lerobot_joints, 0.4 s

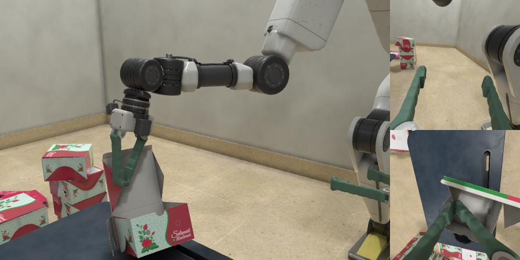R joints 70 9 27 73 -26 -83 -96, 737 -502 400, 29 -2 -96, -95 -8 -29, 0. L joints 86 17 -120 74 13 42 -144, 335 -103 377, -33 -94 -7, -94 34 -3, 124. Torso joints 113. Camera 1220 135 746, -73 -62 -28, -65 76 -1
{"right_j1.pos": 70.0, "right_j2.pos": 8.8, "right_j3.pos": 26.8, "right_j4.pos": 72.9, "right_j5.pos": -26.1, "right_j6.pos": -82.7, "right_j7.pos": -96.4, "right_grip.pos": 0, "left_j1.pos": 86.4, "left_j2.pos": 16.8, "left_j3.pos": -119.9, "left_j4.pos": 73.6, "left_j5.pos": 12.9, "left_j6.pos": 41.6, "left_j7.pos": -144.5, "left_grip.pos": 100, "t1.pos": 112.7}

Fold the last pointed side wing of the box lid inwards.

{"right_j1.pos": 81.0, "right_j2.pos": 14.2, "right_j3.pos": 1.8, "right_j4.pos": 56.5, "right_j5.pos": -8.2, "right_j6.pos": -88.0, "right_j7.pos": -77.5, "right_grip.pos": 0, "left_j1.pos": 86.4, "left_j2.pos": 16.8, "left_j3.pos": -119.9, "left_j4.pos": 73.6, "left_j5.pos": 12.9, "left_j6.pos": 41.6, "left_j7.pos": -144.5, "left_grip.pos": 100, "t1.pos": 112.7}
